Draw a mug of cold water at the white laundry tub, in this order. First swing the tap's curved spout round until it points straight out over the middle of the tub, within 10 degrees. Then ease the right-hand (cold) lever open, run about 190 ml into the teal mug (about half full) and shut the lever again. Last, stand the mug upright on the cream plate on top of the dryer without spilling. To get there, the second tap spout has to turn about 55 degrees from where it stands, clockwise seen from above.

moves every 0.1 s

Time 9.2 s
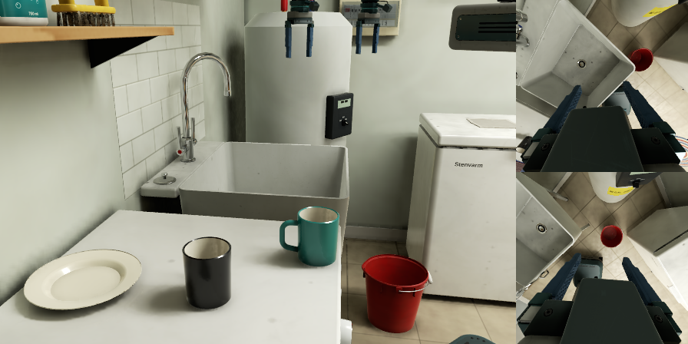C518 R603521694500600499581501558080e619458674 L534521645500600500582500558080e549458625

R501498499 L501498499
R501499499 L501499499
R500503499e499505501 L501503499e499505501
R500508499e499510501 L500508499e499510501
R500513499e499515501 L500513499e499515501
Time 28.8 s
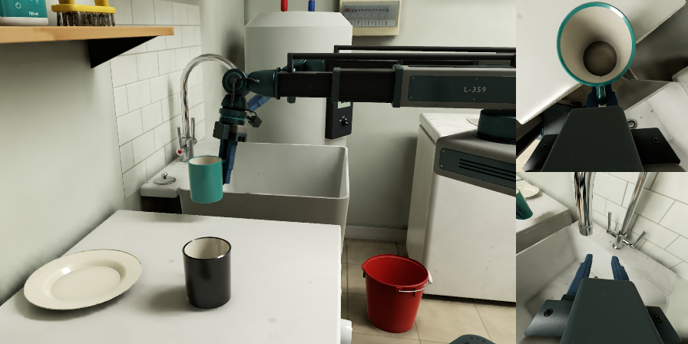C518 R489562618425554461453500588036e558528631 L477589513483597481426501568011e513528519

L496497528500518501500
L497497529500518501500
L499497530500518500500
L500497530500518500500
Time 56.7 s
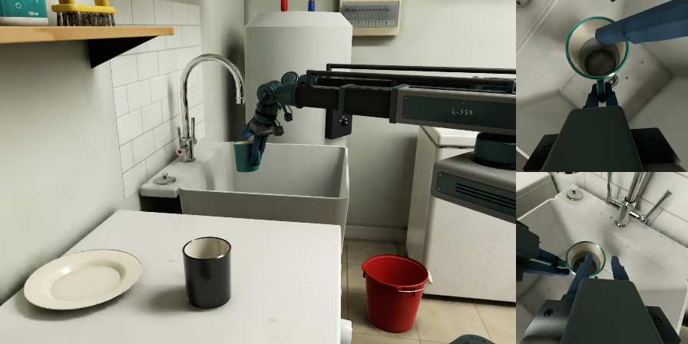C518 R486583617430566471462500592036e553542624 L496601598480594527580500560011e530542568

R521474508495500513500
R517480505496500509500
R509488503498500505500
R503495500
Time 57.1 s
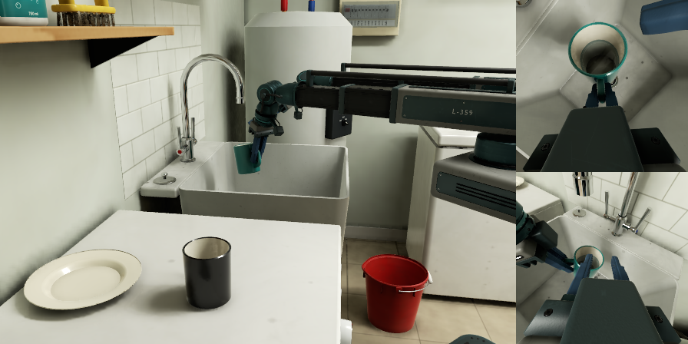C518 R493576620422554467461500592036e564542628 L496601598480594527580500561011e530542568

hold
hold
hold
hold
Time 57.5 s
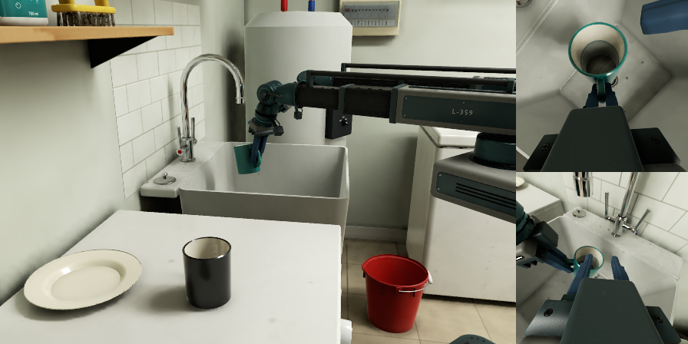C518 R493576620422554467461500592036e564542628 L496601598480594527580500560011e530542568

R501494500e499496501 L501493500e500496499
R501486500e499489501 L501485500e500489499
R502478499e500482500 L501477499e501482498
R502472499e501478500 L502470499501500501500e503478497
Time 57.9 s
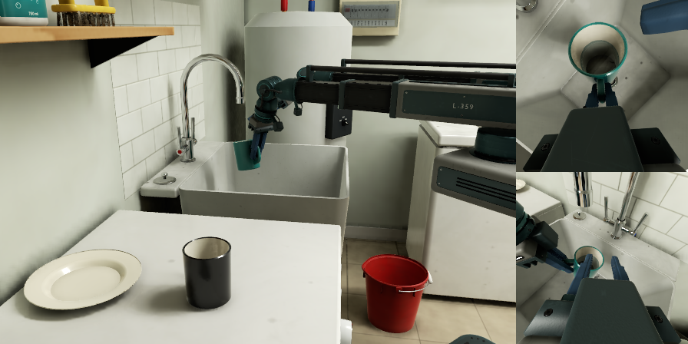C518 R493573620422554467461500592036e564537628 L496598599480594527580500560011e530537568

R502472499e501478501 L502470499e503478497
R502475500e500478501 L502473500e501478499
R501480500e498482501 L501478500e499482501
R501489500 L501487500
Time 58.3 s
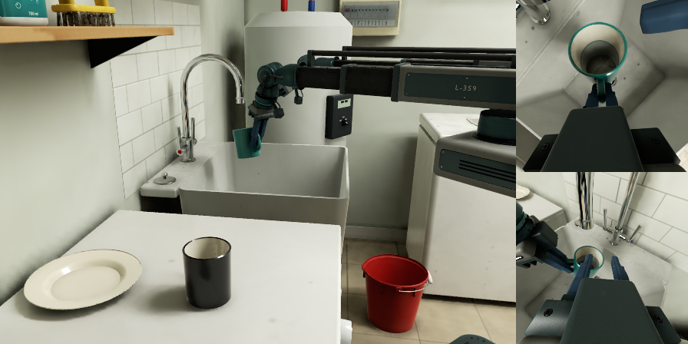C518 R493561620422554467461500592036e564527628 L496587598480594527580500560011e530527568

L501495500501500501500
hold
hold
hold
